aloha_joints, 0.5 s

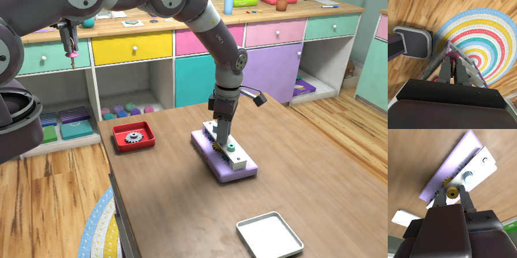R joints 13 66 20 52 0 42 -125, 557 -300 76, -1 0 -100, 93 36 -1, 35. L joints 9 35 21 85 0 39 -100, 493 262 212, 0 0 -100, 100 0 0, 14. Torso joints 790. Base. Camera -119 -693 594, 68 50 -54, 61 -80 3
[0.161, 0.604, 0.373, 1.482, 0.004, 0.679, -1.738, 0.15, 0.226, 1.145, 0.349, 0.915, 0.005, 0.741, -2.173, 0.37, 0.790, 0.000, 0.000, 0.000]

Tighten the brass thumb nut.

[0.161, 0.604, 0.373, 1.483, 0.004, 0.679, -1.738, 0.09, 0.227, 1.146, 0.349, 0.914, 0.007, 0.742, -2.609, 0.00, 0.790, 0.000, 0.000, 0.000]
